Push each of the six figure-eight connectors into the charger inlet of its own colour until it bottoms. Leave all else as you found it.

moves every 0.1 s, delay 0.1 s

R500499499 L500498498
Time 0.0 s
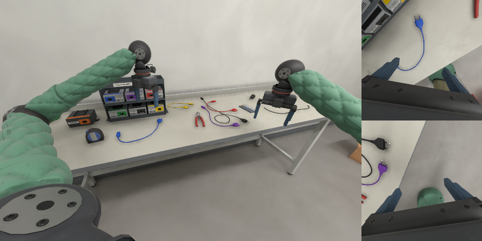C531 R603580380500600500583500445110e658576278 L459565396500600500583500445110e352563357 E533531

R500497499 L500497499
R500492498e497495503 L500492499e504498504
R500486498e498489503 L500486499e504492503
R500480498e497484503 L500481498e503486503
R500477498e497481504 L500477498e504484504
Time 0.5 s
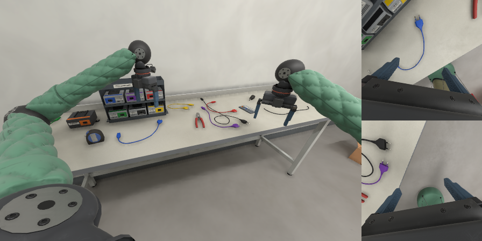C531 R603579380500600500583500445110e658575278 L459564396500600500583500445110e353562356 E533531

R500472499e497477504 L501472498e506482506
R500475499e497479504 L501474498e505484505
R500478499e497481504 L500478499e504484504
R500480499e497483504 L500480499e505485503
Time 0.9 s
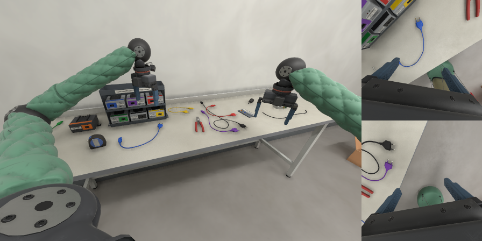C531 R603578380500600500583500445110e657574279 L459563396500600500583500445110e353562357 E533531

R501478499e497482503 L500478498e504485504
R500478498e497480503 L501478498e504482503
R500476498e497478503 L500475498e504480503
R500475498e497478503 L500474498e504480504
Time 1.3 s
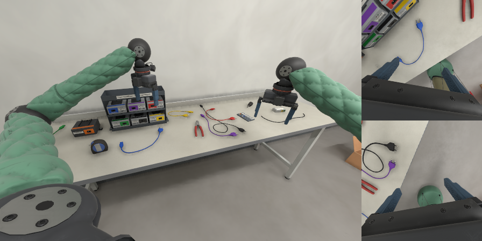C531 R603578379500600500583500445110e657574278 L459563396500600500583500445110e353562357 E533531

R500475499e497477503 L500475499e504480503
R500475499e497477504 L500475499e504480504
R500477499e497480504 L500477499e504482504
R501479498e497483503 L500479498e504485504
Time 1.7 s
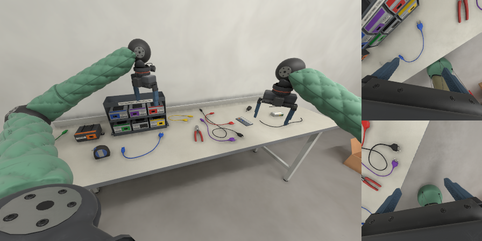C531 R603578380500600500583500445110e657574278 L459563396500600500583500445110e353562357 E533531

R501480498e497482503 L501479498e504484504
R500476498e497478503 L501476498e504481504
R500475498e497477504 L500475498e504480504
R500477498e497480504 L500477498e504483504
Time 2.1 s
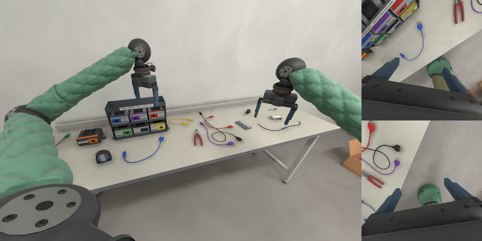C531 R603578379500600500583500445110e657574278 L459563396500600500583500445110e353562357 E533531

R500481499e497483504 L500480498e505485503
R500485499e497485503 L500484499e502484502
R500490499e497489502 L500490499e501488501
R500495498
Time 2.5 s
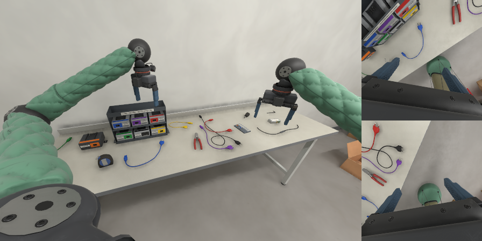C531 R603579379500600500583500445110e658575278 L459564396500600500583500445110e352562356 E533531

L501498498
hold
hold
hold
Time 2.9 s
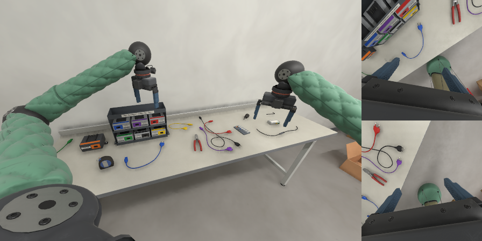C531 R603580379500600500583500445110e657576278 L459565396500600500583500445110e352563356 E533531

B500500502
B502499508
B504499518
B506498528
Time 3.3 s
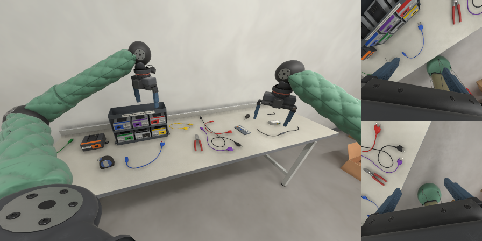C531 R603580379500600500583500445110e657576280 L459565396500600500583500445110e351563355 E533531

B509498538
B511497549
B513496559
B514496565
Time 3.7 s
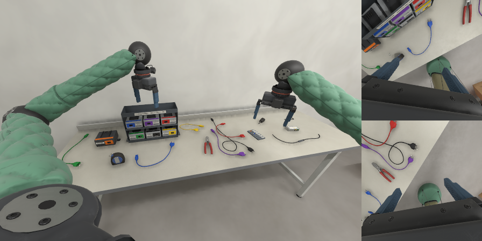C531 R603580380500600500583500445110e656576282 L459565396500600500583500445110e349563353 E533531

B516496572
B517496577
B518496581
B519496583
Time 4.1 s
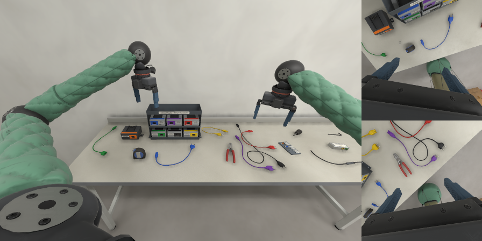C531 R603580380500600500583500445110e656576284 L459565396500600500583500445110e348563352 E533531

B519495583
B519495584
B517496578
B516496574
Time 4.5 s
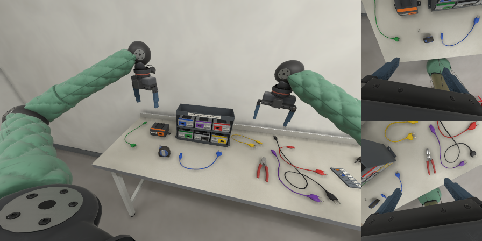C531 R603580379500600500583500445110e656576282 L459565396500600500583500445110e349563352 E533531

B515496569
B514497564
B512497553
B510497546
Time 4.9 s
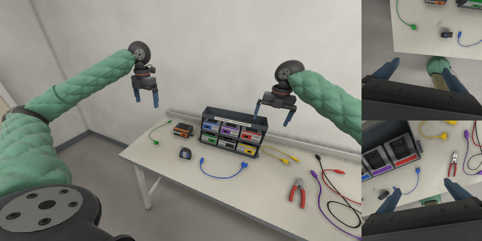C531 R603580379500600500583500445110e657576281 L459565396500600500583500445110e350563354 E533531

B508498536
B505499523
B503499513
hold
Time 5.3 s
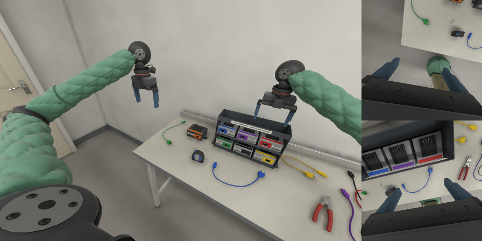C531 R603580379500600500583500445110e658576278 L459565396500600500583500445110e352563355 E533531

hold
hold
hold
B500500500
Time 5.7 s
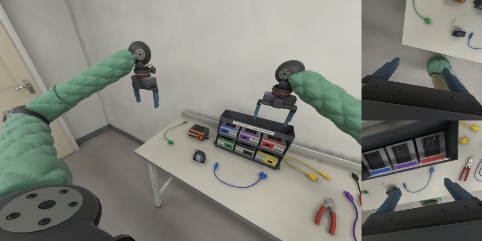C531 R603580379500600500583500445110e657576278 L459565396500600500583500445110e352563356 E533531

E490504
E465513
E432525
E404535
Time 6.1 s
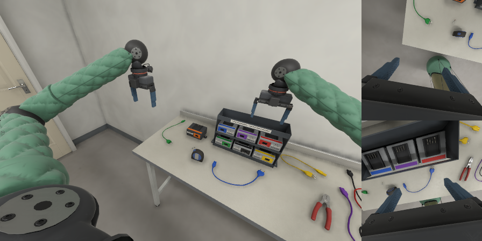C532 R592580386500600500587500450110e654576289 L448565393500600500587500451110e344563346 E529532

E392540
E402536
E430526
hold
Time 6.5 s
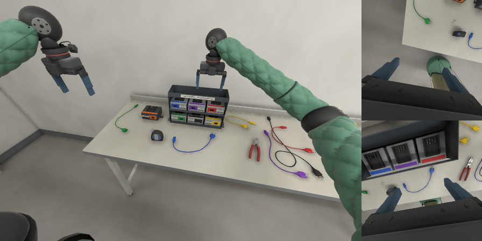C541 R520576412500600500600500490110e616572348 L385561359500600500600500490110e309559274 E505541

hold
hold
hold
hold
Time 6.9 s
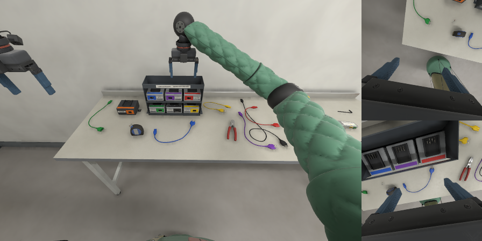C543 R503576414500600500600500499110e605572358 L374561349500600500600500499110e306559257 E500543

hold
L500507515503501500494
L498516533505502500484
L496525548507503500500
L495530557509503500490
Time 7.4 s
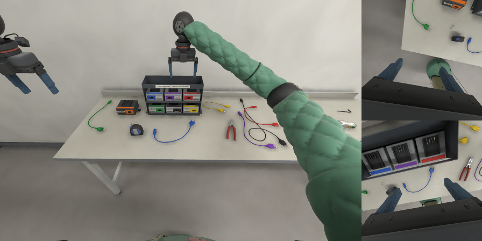C543 R503576414500600500600500499110e604572359 L372567361500600506600500497094e308564263 E500543

L495531560509503500500
L496530560510504500489
L496531561510504500500
R502498498 L496532561510504500489
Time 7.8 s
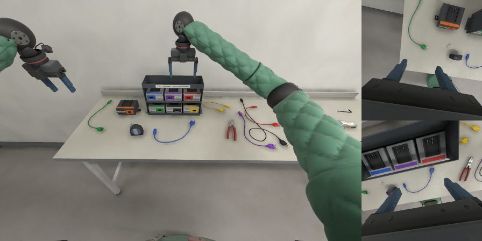C543 R503576413500600500600500499110e605572358 L370581386502598518600500492073e312574274 E500543

L496531560510503500500
L495531559510503499488e517524530
L495533559510503499500e518524529
L496534559510504499486e520526530
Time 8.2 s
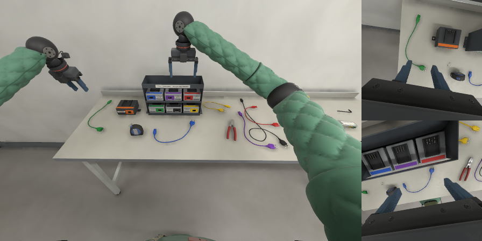C543 R503576413500600500600500499110e605572358 L368594411505595530599499487050e318583285 E500543

L497536557510504500500e522527531
L497538557510503499500e523527530
L497540555510503499500
L498542552510503499500
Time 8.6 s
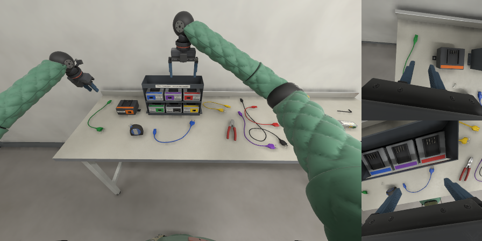C543 R503576413500600500600500499110e605572358 L366611435508591541598499482036e326593295 E500543

L498544547510503499500
L498544541509503499497
L499537528506502499500
L500527515504501500500
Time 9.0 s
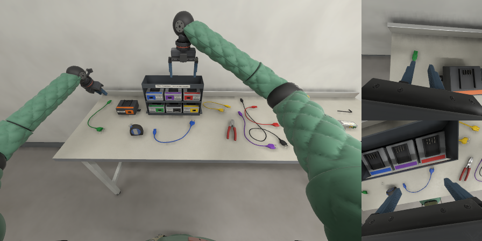C543 R503576413500600500600500499110e605572357 L366629452512586550597500477033e334602301 E500543

L501516506
L501508501
hold
hold
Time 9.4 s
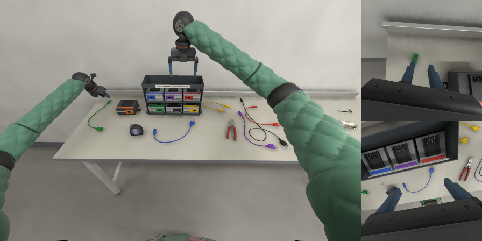C543 R503576413500600500600500499110e605572358 L366634454512585552597500477033e335604302 E500543

hold
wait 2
L501496498
hold
hold
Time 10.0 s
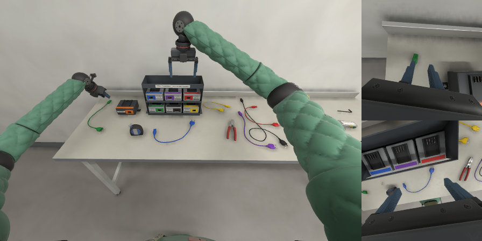C543 R503576413500600500600500499110e605572358 L366633454512585552597500477033e335604302 E500543

hold
L497505503
L493512507
L492517509
L493518509500499500500
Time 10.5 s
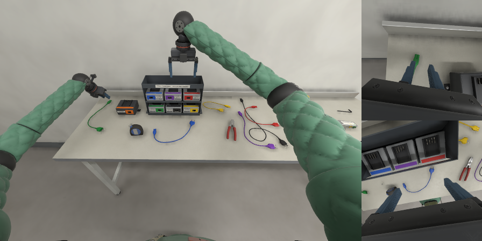C543 R503576413500600500600500499110e605572358 L363637456512585552597500477033e337606303 E500543

L495520506
L497519503
L499516500
L500511499
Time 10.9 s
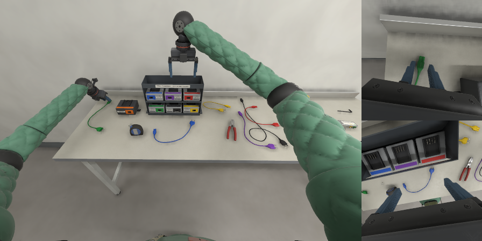C543 R503576413500600500600500499110e605572357 L361646458512585552598500478033e339609304 E500543

L500505499
L501501499
hold
L501498499500500500467
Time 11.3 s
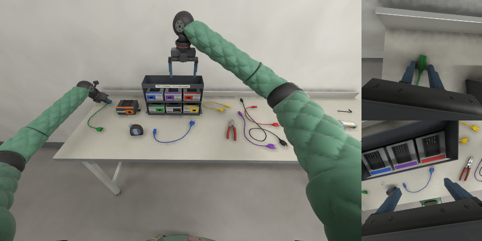C543 R503576413500600500600500499110e605572357 L361649459512585552598500478033e339609304 E500543

hold
hold
hold
L501496498
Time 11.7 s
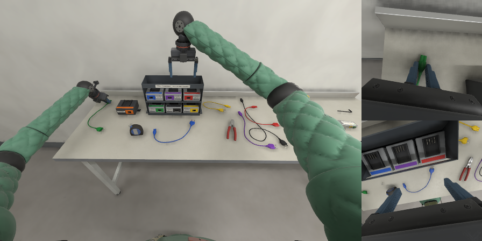C543 R503576413500600500600500499110e605572357 L361649459512585552598500478019e339609304 E500543

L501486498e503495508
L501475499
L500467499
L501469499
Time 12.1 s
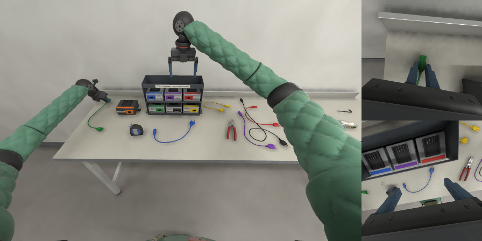C543 R503576413500600500600500499110e605572357 L361643458512585552598500478019e338606304 E500543

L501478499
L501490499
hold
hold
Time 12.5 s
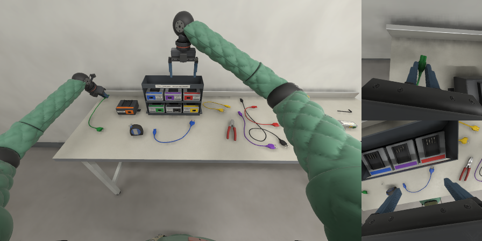C543 R503576413500600500600500499110e605572358 L361636458512585552598500478019e337604305 E500543

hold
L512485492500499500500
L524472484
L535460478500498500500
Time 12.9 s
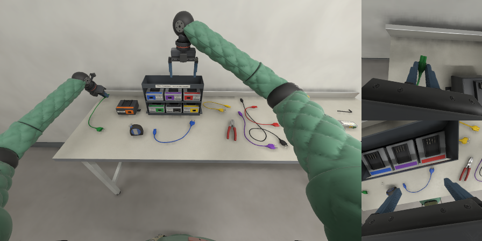C543 R503576413500600500600500499110e605572357 L366631455511585552598500479019e336603303 E500543

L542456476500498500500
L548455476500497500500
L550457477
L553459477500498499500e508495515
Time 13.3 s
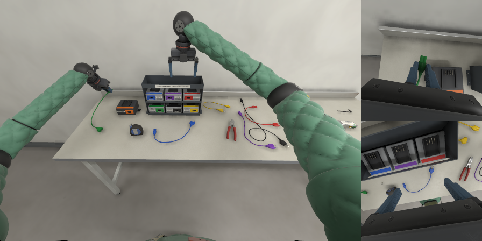C543 R503576413500600500600500499110e605572358 L384614446509585553598500483019e334601303 E500543

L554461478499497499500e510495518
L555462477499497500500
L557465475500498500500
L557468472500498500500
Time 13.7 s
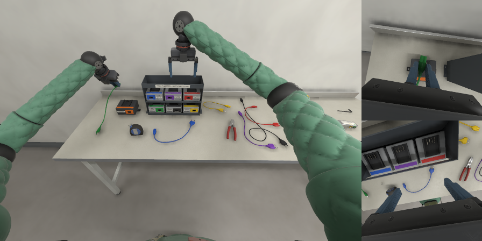C543 R503576413500600500600500499110e604571358 L406599436507585553599500487019e337598309 E500543

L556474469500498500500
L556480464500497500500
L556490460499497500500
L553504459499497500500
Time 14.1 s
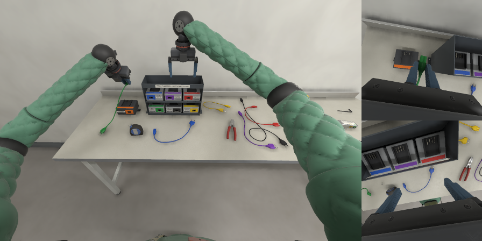C543 R503575413500600500600500499110e604571358 L428591422505585553600500491019e343599316 E500543

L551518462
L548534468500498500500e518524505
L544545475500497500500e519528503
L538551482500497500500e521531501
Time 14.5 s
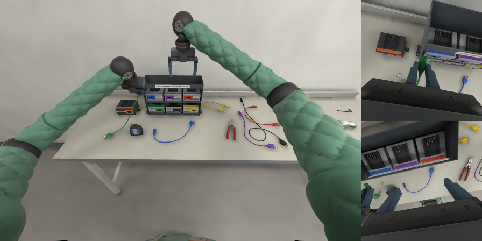C543 R503576413500600500600500499110e604572358 L447604409503585553600500495019e349608318 E500543

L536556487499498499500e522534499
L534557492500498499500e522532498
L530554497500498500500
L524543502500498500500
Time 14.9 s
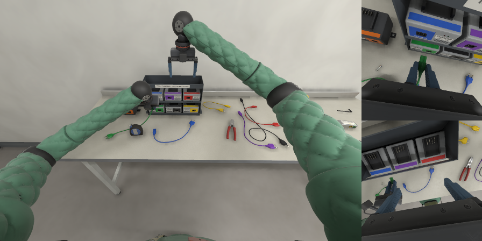C543 R503576413500600500600500499110e604571358 L461628406501585553600500498019e357621317 E500543

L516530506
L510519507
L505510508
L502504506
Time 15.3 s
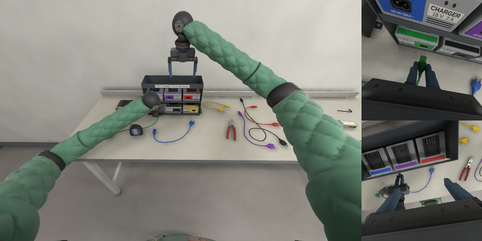C543 R502576413500600500600500499110e603571358 L466638409501585553600500499019e362626317 E500543

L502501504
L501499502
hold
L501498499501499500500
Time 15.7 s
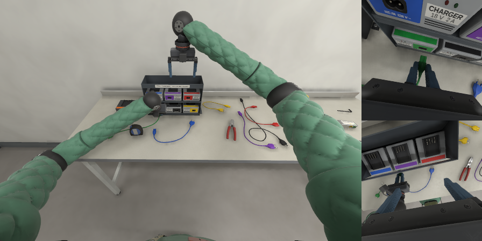C543 R503576413500600500600500499110e603571358 L466638410501585553600500499019e362626317 E500543

L501498499
hold
hold
L499499502
L498499505499500501500
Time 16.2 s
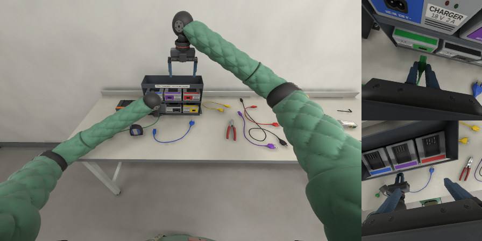C543 R503576413500600500600500499110e603571358 L466638410501585553600499500019e363626317 E500543

L497499507
L498499507
L499499505
L500499503
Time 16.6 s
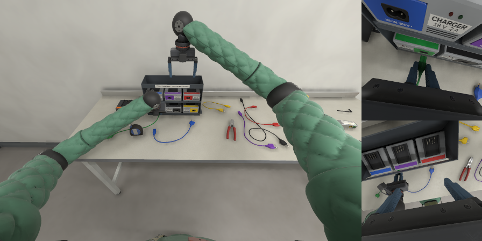C543 R503576413500600500600500499110e603571358 L464639413500585552600500500019e363625318 E500543

L501498503
L501498503
L501498503
L500499503
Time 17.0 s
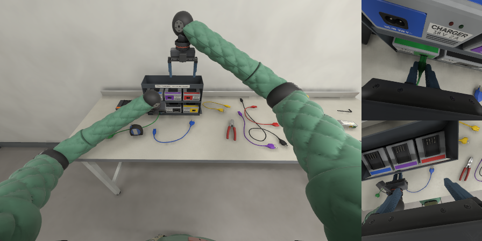C543 R503576413500600500600500499110e603571358 L464639415500585552600500500019e364625319 E500543

hold
hold
hold
hold
L501498502
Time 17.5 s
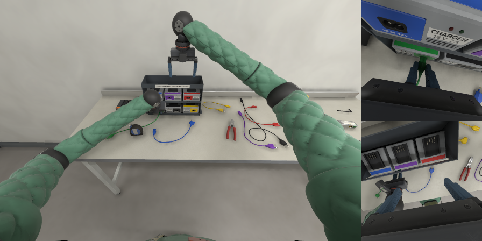C543 R502576413500600500600500499110e603571358 L464639416500585552600500500019e364625319 E500543

L501498505
L501498506
L501498507
L501498507e504497505
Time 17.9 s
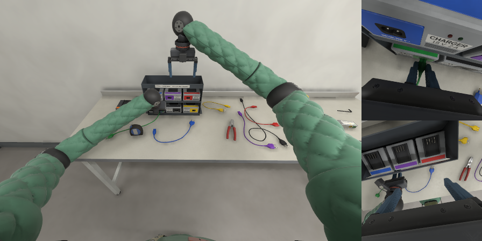C543 R503576413500600500600500499110e603571358 L464639418500585552600500500019e365625320 E500543

L501498508
L500498509
L500498510
L501498509
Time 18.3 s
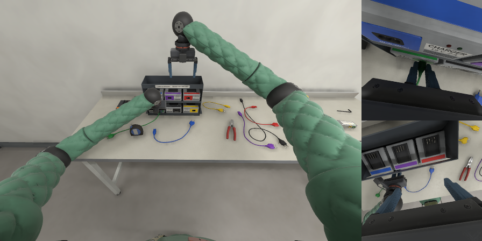C543 R503576413500600500600500499110e603572358 L464639420500586551600500499019e365624321 E500543

hold
hold
R514501505502508500495e513490497 L501498502
R528504511504516500487e530476492 L501498499502500500517
